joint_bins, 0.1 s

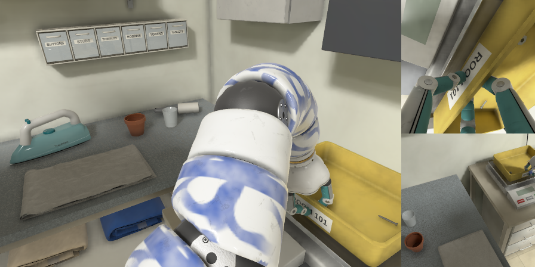R joints 48 8 34 28 65 -35 35, 401 -785 932, 15 -35 -93, 41 -83 38, 0, tips 0 -12 145, 6 2 145, -4 2 146. Torso joints 619. Camera -9 -560 1321, 89 -1 -45, -3 -100 -4

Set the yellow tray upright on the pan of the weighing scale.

130 128 124 128 122 127 126 42 128 128 128 128 128 128 128 128 128 129
